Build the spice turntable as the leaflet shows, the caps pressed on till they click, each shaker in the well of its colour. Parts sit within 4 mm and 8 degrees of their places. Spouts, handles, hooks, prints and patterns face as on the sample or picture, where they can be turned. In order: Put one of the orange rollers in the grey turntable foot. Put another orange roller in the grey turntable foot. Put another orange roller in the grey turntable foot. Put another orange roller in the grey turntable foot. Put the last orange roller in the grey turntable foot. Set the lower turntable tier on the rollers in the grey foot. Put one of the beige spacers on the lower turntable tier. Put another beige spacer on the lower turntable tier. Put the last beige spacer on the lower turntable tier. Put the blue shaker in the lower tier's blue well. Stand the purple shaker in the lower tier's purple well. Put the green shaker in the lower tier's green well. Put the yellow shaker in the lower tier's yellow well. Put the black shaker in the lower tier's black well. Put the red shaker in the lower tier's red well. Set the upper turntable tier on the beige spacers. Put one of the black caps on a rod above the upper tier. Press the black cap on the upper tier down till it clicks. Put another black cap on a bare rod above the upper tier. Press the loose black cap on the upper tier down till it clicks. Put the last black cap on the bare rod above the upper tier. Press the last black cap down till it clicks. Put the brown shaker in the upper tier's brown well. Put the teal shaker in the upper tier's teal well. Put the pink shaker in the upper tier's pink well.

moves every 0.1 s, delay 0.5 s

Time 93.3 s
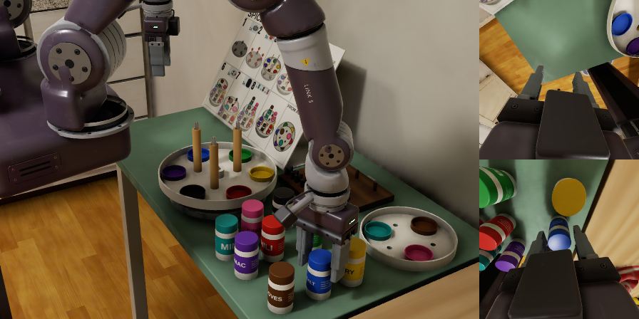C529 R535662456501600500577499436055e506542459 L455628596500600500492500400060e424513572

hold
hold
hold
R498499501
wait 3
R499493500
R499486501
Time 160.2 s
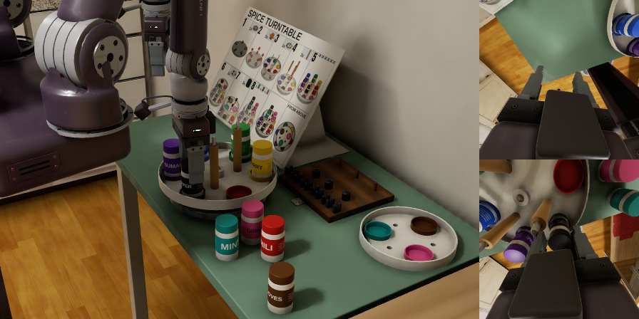C529 R478651516500600500534500406055e476525514 L454628596500600500492500400060e424513572

R506483492500504500500
R513484488500506500500
R515490485500506500500e507493481
R515496485500506500500e509498485
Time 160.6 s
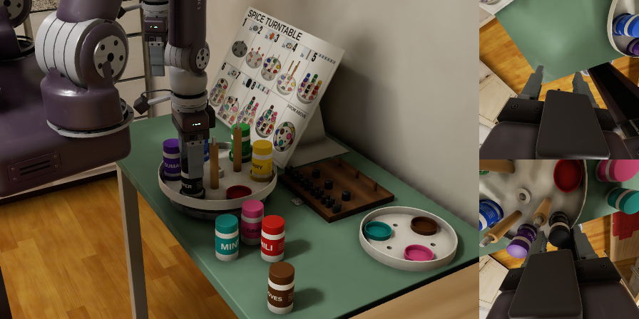C529 R478647516500600500534500406055e474521511 L454628597500600500492500400060e424512572

R516499484500506500500e512501487
R518501482500507500500e515502487
R525504476500509500500e522505484
R531507471500511500500e527508480
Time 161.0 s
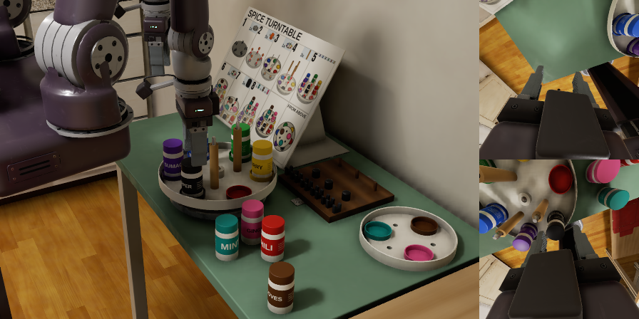C529 R481640513500600500529500404055e474514504 L454628597500600500492500400060e424513572

R532508471500512500500e526509479
R527508473500511500500e521509480 Le502499502
R520506480500508499500
R515505485499505499500
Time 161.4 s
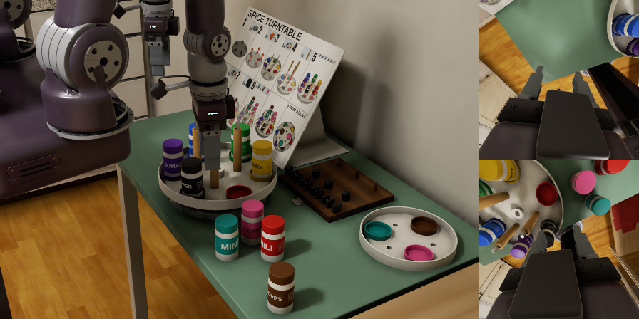C529 R488639507500600500519500402055e479513498 L454628596500600500492500400060e424513572

R516507484499506499500
R520509480500508499500
R523511478500509500500
R523512478500509500500
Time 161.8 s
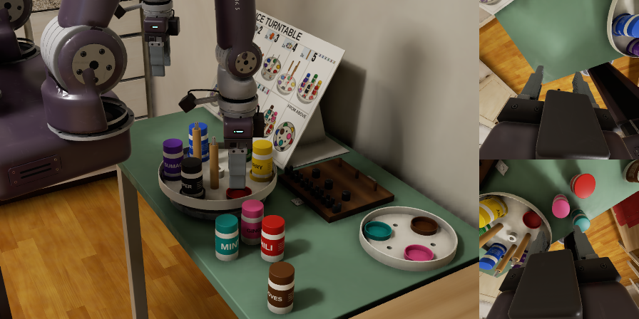C529 R501642495499600501503501400055e489517488 L455628596500600500492500400060e424513572

R516511484500507499500
R507509492500504499500
R501506497
R500503499
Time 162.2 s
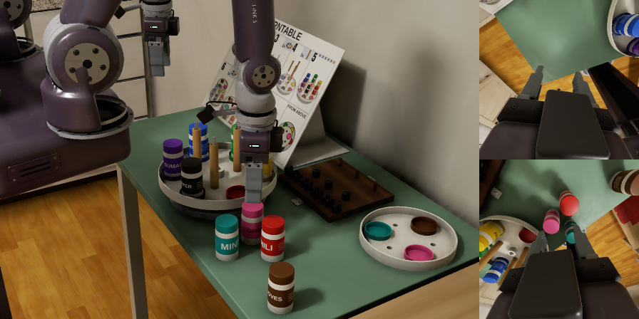C529 R509645488500600500493500400055e495520483 L454629596500600500492500400060e425512572

R499501500
hold
hold
hold
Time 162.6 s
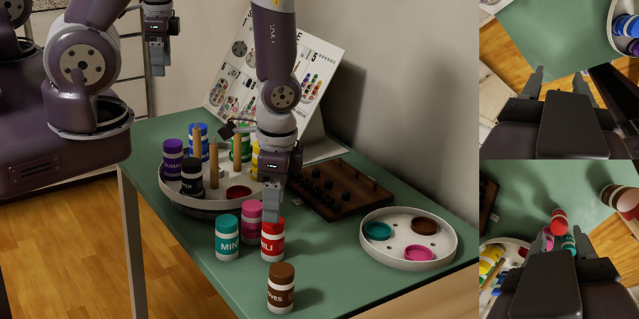C529 R516650482500600501483501401055e501525478 L455628596500600500492500400060e425512572

hold
hold
R498499501
hold
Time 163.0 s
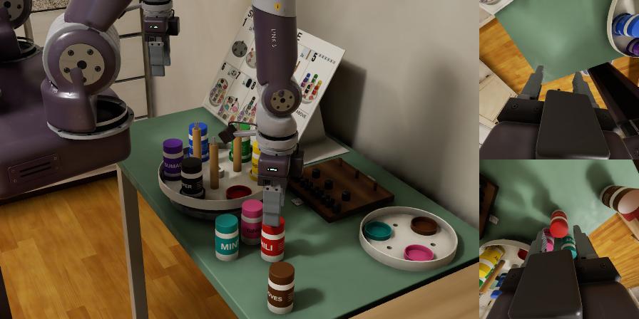C529 R517651481500600501483501402055e502526478 L454628596500600500492500400060e425512572

R499499500
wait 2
R499507499499501500500
R500515499
R500518500500500499500
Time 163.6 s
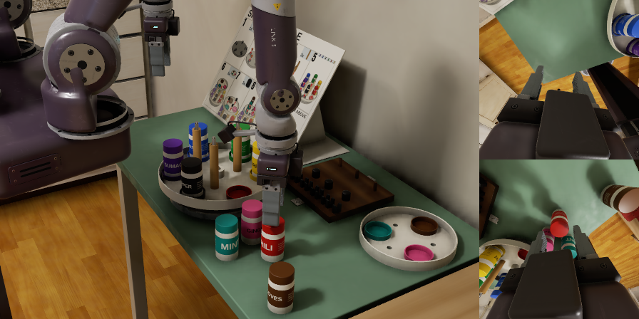C529 R516651482500600501483501402055e502526478 L454628596500600500492500400060e425512572

R500518500
R499515500
R498511500
R499505500
R499501500
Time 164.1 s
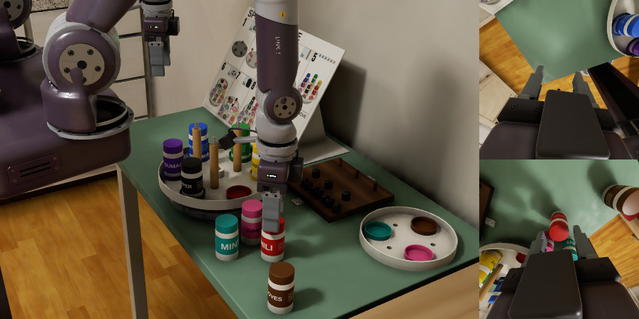C529 R517656482500600500482500402055e504529479 L454628596500600500492500400060e425512572

hold
R499499499500500500480
hold
hold
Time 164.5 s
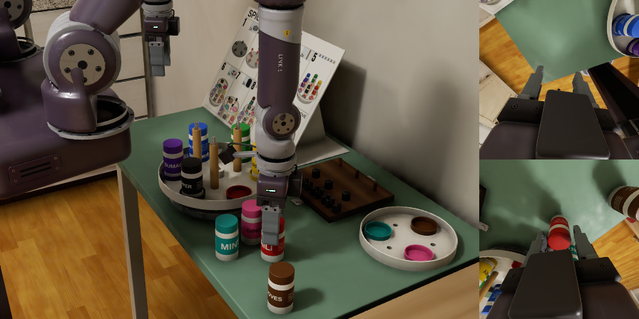C529 R517662482500600500482500402055e507535479 L454628596500600500492500400060e424512572

R499499500
hold
hold
R499490500e490493499 Le501500500
R499480500e485483497
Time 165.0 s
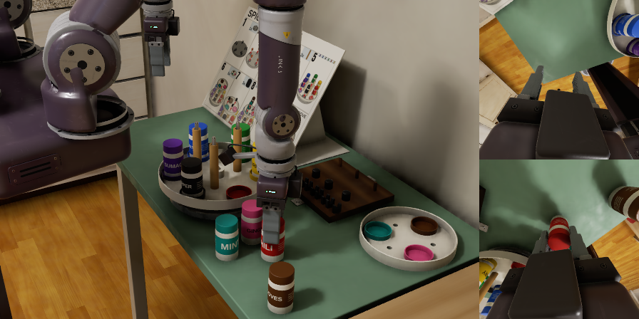C529 R517662482500600500482500402041e507536479 L454628596500600500492500400060e425512572

R499468501e482474498
R498460502e480467499 Le501499501
R496458507
R494462511
R493473513
R493485514
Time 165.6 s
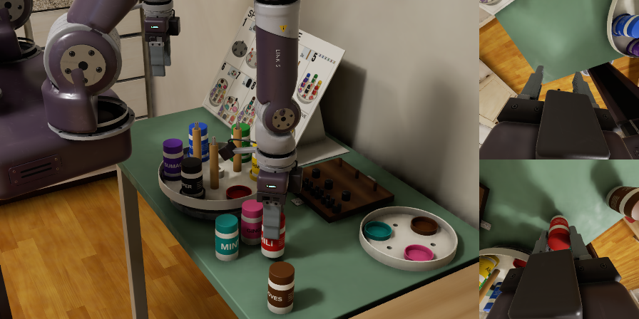C529 R517658482501600500482500402041e504532479 L455628596500600500492500400060e425512572

R492492518
R489496522
R486499528
R484501533
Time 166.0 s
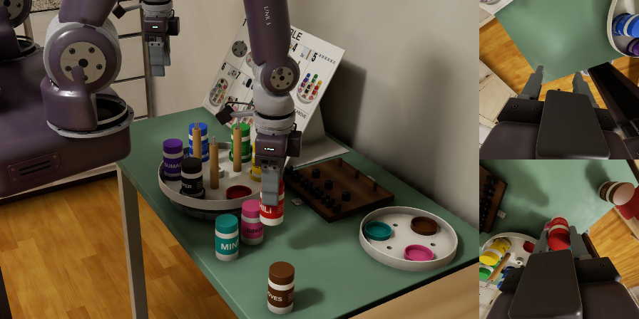C529 R515641484501600500482500402041e494518479 L454628596500600500492500400060e425512572

R486502529
R489503522
R490504519
R490505520
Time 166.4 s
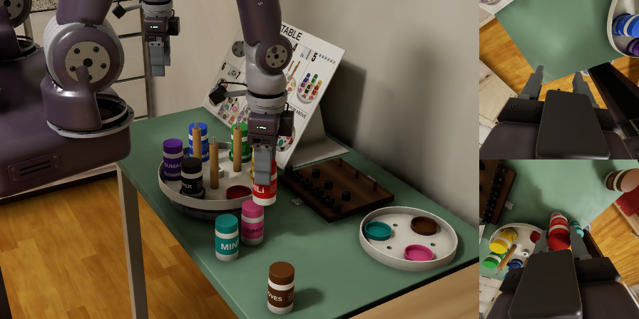C529 R512637492501600500482500402041e489515483 L455628596500600500492500400060e425512572

R489507522
R489509523
R492509517
R495508508
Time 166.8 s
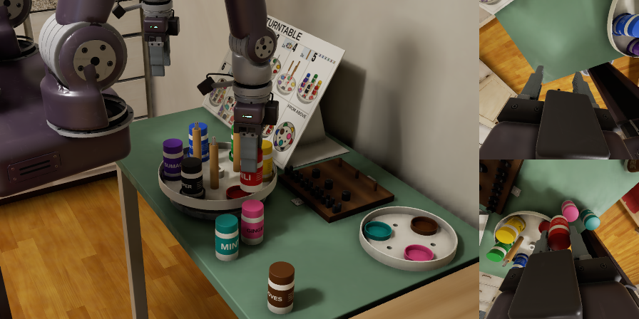C529 R506638504501600500482500402041e486516492 L454628597500600500492500400060e425512572

R498505502
R499503500
hold
hold
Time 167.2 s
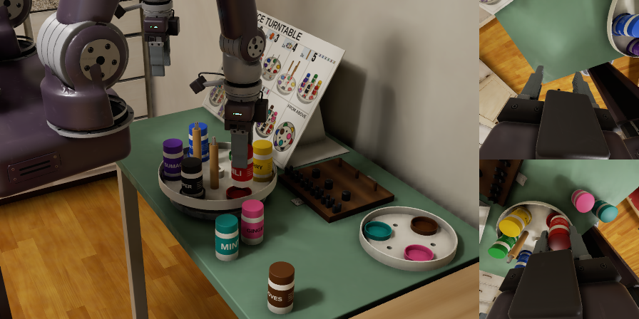C529 R502642514501600500482500402041e484519499 L454628596500600500492500400060e425512572

hold
R499503499
R499508498
R500509498
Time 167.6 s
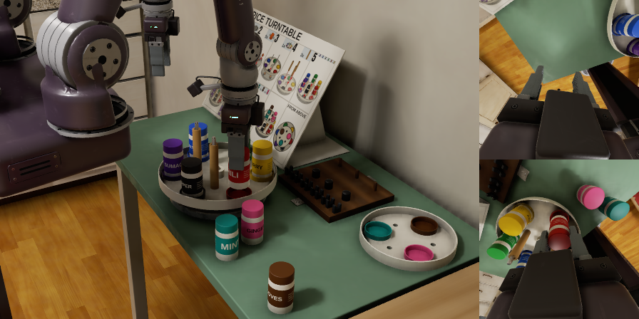C529 R501645516500600500482500402041e485521502 L454628596500600500492500400060e425512572

R500509499
R499508499
R499506499
R499504499
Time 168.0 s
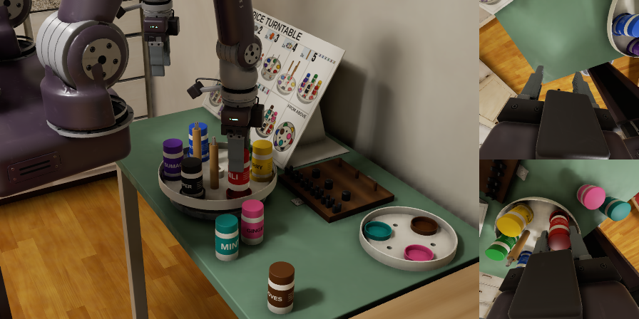C529 R501646516500600500482500402041e485522502 L454628596500600500492500400060e425512572

R499502500
hold
hold
R500500499500500500514
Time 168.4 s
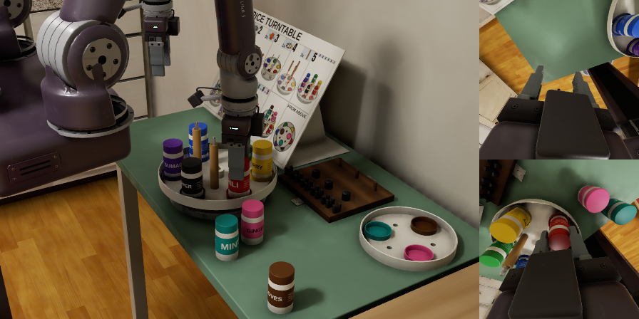C529 R501650516500600500482500402041e487525503 L454628596500600500492500400060e425512572

hold
hold
R499499500
R499497500
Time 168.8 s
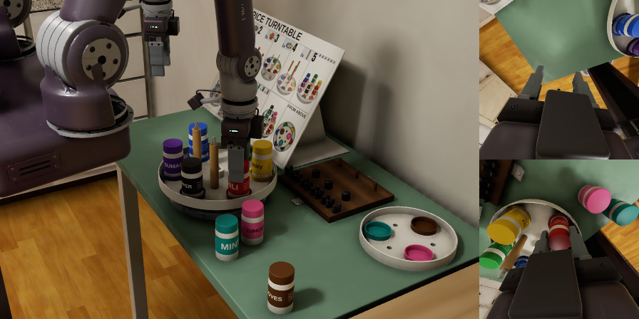C529 R501651516500600500482500402041e488526504 L454628596500600500492500400060e425512572

R499490499
R499482499500500500522
R499480499
R501483499500499500500
R511488496500496500500
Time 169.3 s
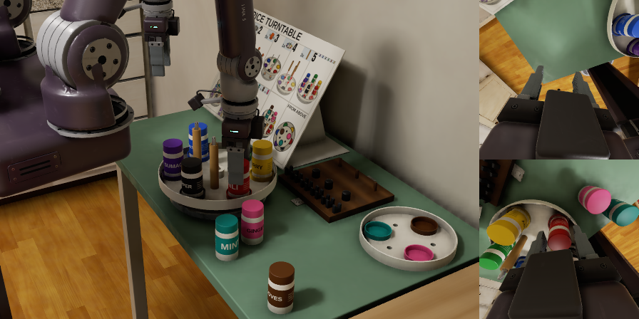C529 R501651516500600500482500402055e488527504 L454628596500600500492500400060e425512572

R521494491500493500500
R533501487500489500500
R542506484500487500500
R546510483499485500500
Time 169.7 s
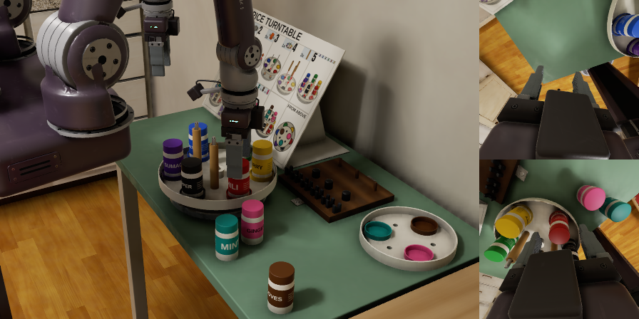C529 R501645515500600500482500402077e485522502 L454628596500600500492500400060e425512572

R547512482499484499500
R548512482500484499500
R548512482500485499500
R547512482499485499500
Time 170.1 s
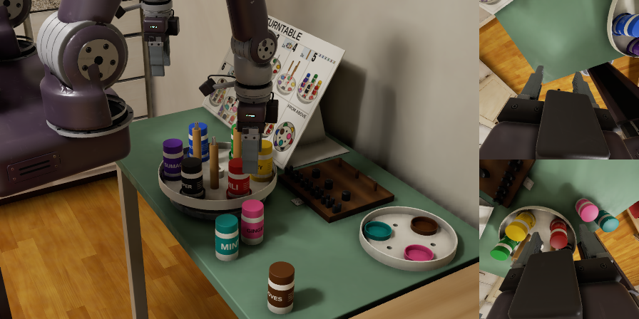C529 R510642513500600500492500400077e489521497 L454628596500600500492500400060e425512572

R548512482499485499500
R548512482500484499500
R548512483500484499500
R548512483500485499500
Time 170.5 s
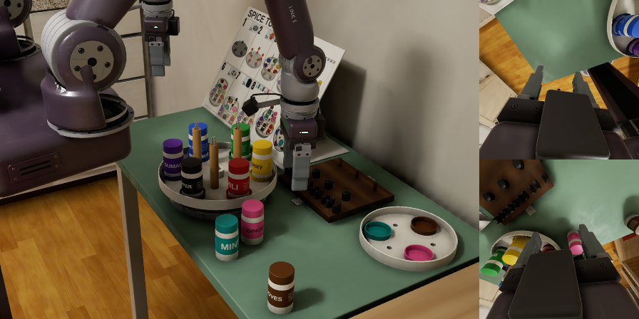C529 R530647505500600500515500401077e501529492 L454628596500600500492500400060e425512572

R546513483500486499500
R538514485499487499500
R530513489499489499500
R518511494500493499500
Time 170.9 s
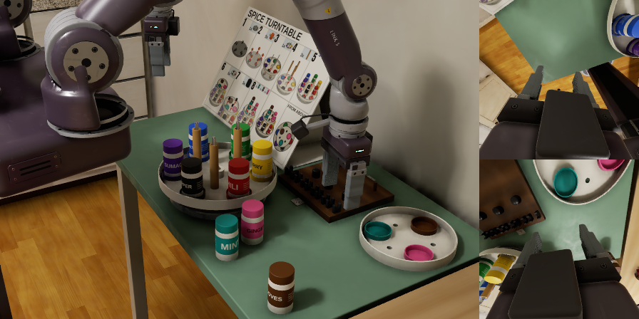C529 R551653498499600500538500407077e511540486 L454628596500600500492500400060e425512572

R508508497500496499500
R502505499
R501502500
R499501500500500499500
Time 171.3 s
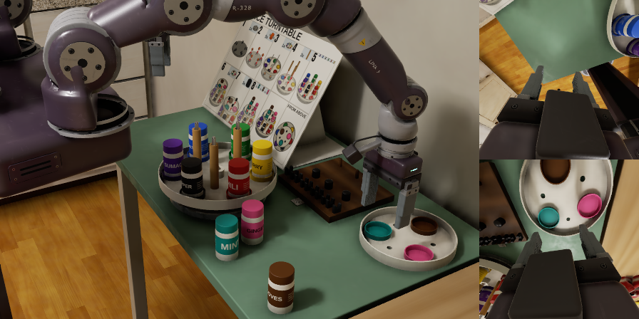C529 R570658491499600499556500417077e519556481 L455628596500600500492500400060e425512572

hold
hold
R499507500501500499500
R499515500501500498500
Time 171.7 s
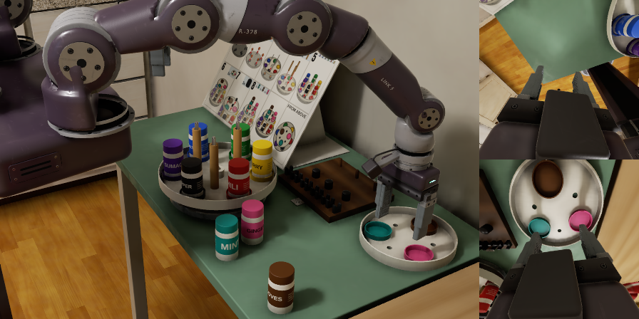C529 R576662489499600499562500422077e521564480 L455628596500600500492500400060e425512572

R499517500
R499514500
R499512500
R499511500
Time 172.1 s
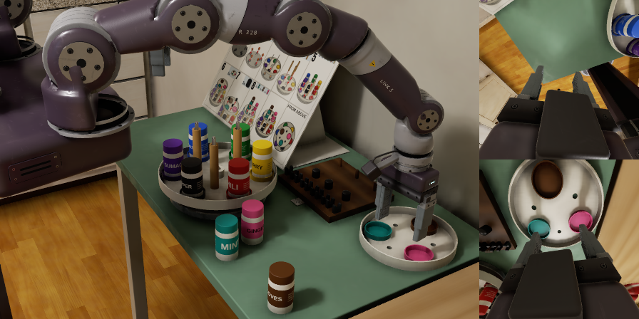C529 R576663489500600499562500422077e521564480 L455628596500600500492500400060e425512572

R499506500
hold
hold
R499500500500500499460
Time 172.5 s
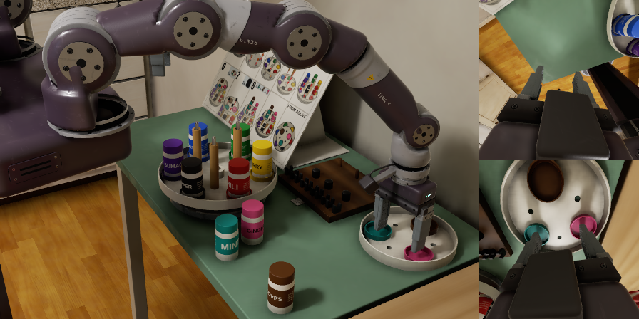C529 R576670489501600500562499422077e522569479 L455628596500600500492500400060e425512572

R499500500500500499460
R498500500500500500460
R498500500500500500490
R498500500500500500490
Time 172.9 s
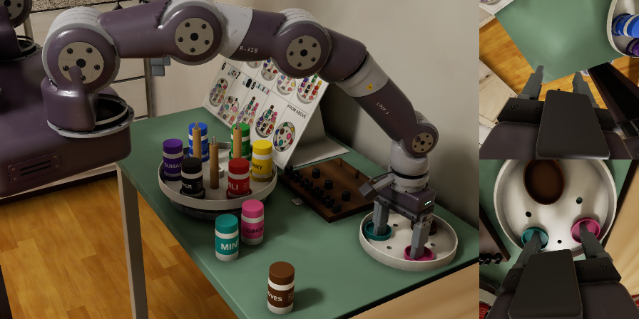C529 R576673489501600500562500422077e522572479 L454628596500600500492500400060e425512572

R498500500500500500490
hold
hold
hold
hold
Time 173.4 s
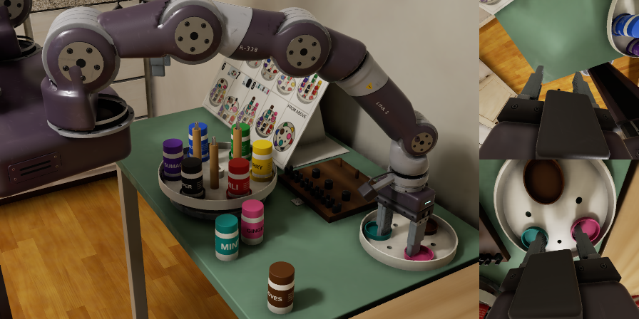C529 R576673489502600500562499422059e522572479 L454628596500600500492500400060e425512572

R499494500
R498488500500499500500
R493481503500497500500
R485477507500494500500
R475473511500492500500
R467471515499490501500
R462471517499489501500
R461472518500489501500
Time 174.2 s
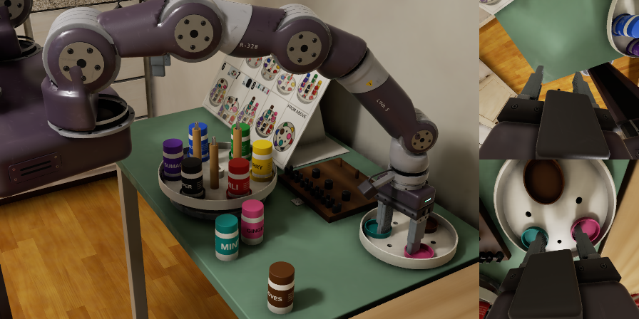C529 R576671489501600500563499422059e522570479 L455628596500600500492500400060e425512572

R461473518500489501500
R461473518500488501500
R460473518500488501500
R460474518500489501500
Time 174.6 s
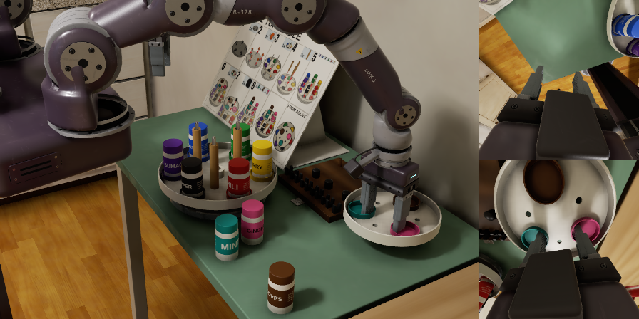C529 R566661494502600500571499430059e518554483 L455628596500600500492500400060e425512572

R460474518500489501500
R460475518500488501500
R459477518500488501500
R458478519500489501500
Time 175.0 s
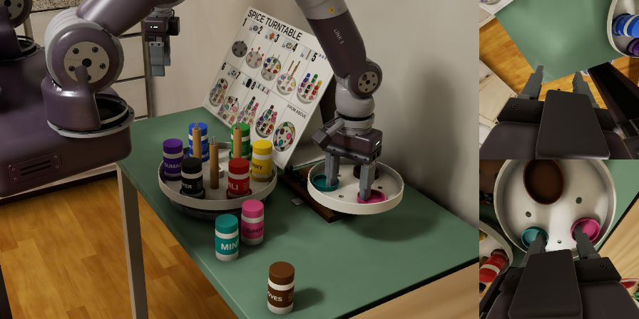C529 R550650501502600500582499443059e509537488 L454628596500600500492500400060e425512572

R458480519500489501500
R458482519500489501500
R461486517500490501500
R465489515500491501500
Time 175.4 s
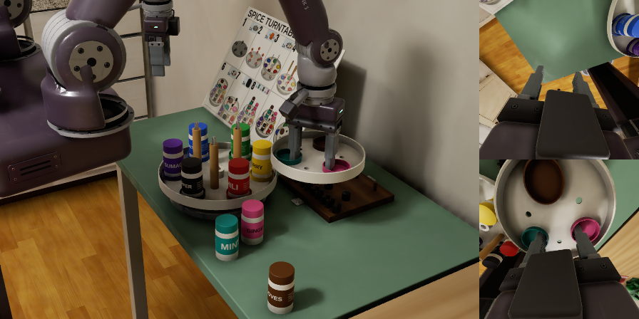C529 R533639509501600500591499458059e497524492 L454628596500600500492500400060e425512572

R473493512501493501500
R480496509501495501500
R479497509500495501500
R474497511500494500500
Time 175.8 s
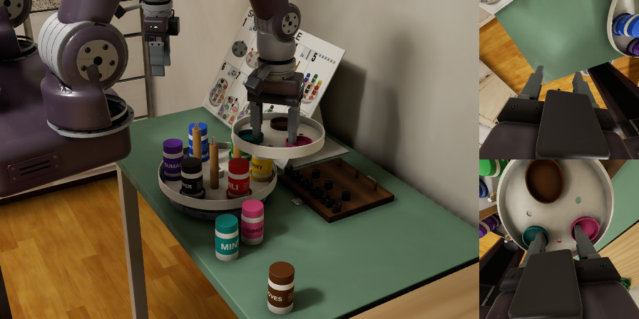C529 R515631517501600499596499473059e485515495 L454628596500600500492500400060e425512572

R470499514501492500500
R470501514501492500500
R479503509500495501500
R489505505501497501500
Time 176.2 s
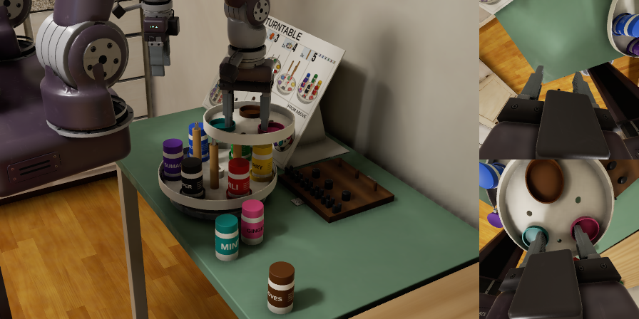C529 R503628522501600500599499484059e477512497 L454628596500600500492500400060e425512572

R496505502
hold
R499500499
hold
